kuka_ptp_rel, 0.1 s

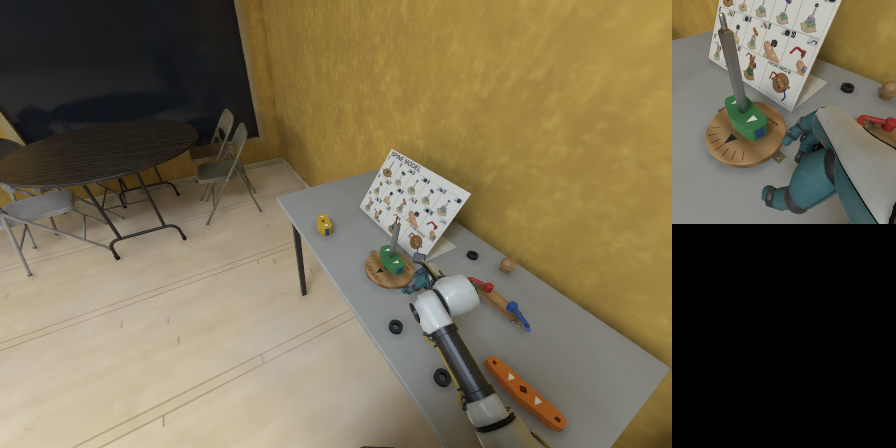R joints 1 23 105 5 -59 72, 507 -362 107, 43 34 -83, 63 -78 1, 36, tips 15 12 125, 15 82 126, 6 44 73, -10 40 66, -21 39 59. Torso joints 387. Base. Camera 82 -25 722, 76 -19 -62, -24 -97 0

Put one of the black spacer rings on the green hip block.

PTP_REL {A1 -4.19, A2 4.30, A3 2.21, A4 4.73, A5 3.62, A6 -0.83}
GRIP(41.4)
